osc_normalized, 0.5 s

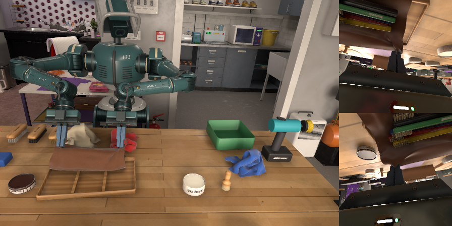R 633 -109 130, 67 5 -74, -8 100 -1, 2. L 620 100 127, 66 1 -75, -2 100 0, 1. Base. Camera 1351 229 604, -90 5 -43, 3 100 6

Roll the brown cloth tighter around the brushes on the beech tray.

[-0.024, 0.003, -0.020, 0.005, -0.003, 0.004, 0.96, -0.022, 0.003, -0.014, 0.000, 0.000, 0.000, 1.00, 0.000, 0.000, 0.000]
